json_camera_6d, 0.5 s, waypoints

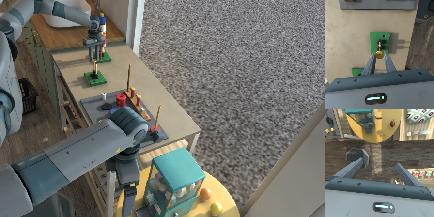R -118 227 750, -16 73 67, 33 68 -66, 128. L -451 -322 1756, -16 73 67, -75 35 -56, 29. Base. Camera 1168, 16 -73 -67
{"right": {"position": [-0.118, 0.227, 0.750], "rotation": [0.931, -0.111, 0.347, 0.326, 0.679, -0.658], "gripper": 0.128}, "left": {"position": [-0.451, -0.322, 1.756], "rotation": [0.637, 0.594, -0.492, -0.754, 0.347, -0.558], "gripper": 0.029}, "base": [0.000, 0.000, 0.000]}

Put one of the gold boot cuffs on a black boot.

{"right": {"position": [-0.118, 0.227, 0.750], "rotation": [0.932, -0.111, 0.346, 0.325, 0.680, -0.657], "gripper": 0.128}, "left": {"position": [-0.453, -0.315, 1.763], "rotation": [0.637, 0.594, -0.491, -0.754, 0.348, -0.557], "gripper": 0.000}, "base": [0.000, 0.000, 0.000]}
